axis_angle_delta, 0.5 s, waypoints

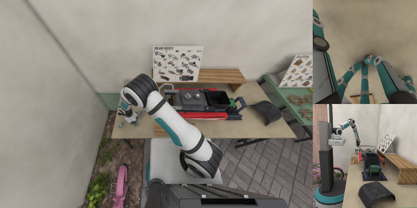R 391 393 18, 0 -7 -100, 40 -92 6, 157, tips 0 -127 121, 11 -3 146, 69 95 129, -10 13 147, -15 -5 147. Base. Head 0 57. Camera 12 190 906, 54 0 -84, 0 -100 0

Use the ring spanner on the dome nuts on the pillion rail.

position: 0.0 0.0 2.1; gripper: 15.8; thumb: 0.0 0.0 0.0; index: 0.1 -0.1 0.1; middle: 0.0 0.0 0.0; ring: 0.0 0.0 0.0; little: 0.0 0.0 0.0
base: 0.0 0.0 0.0
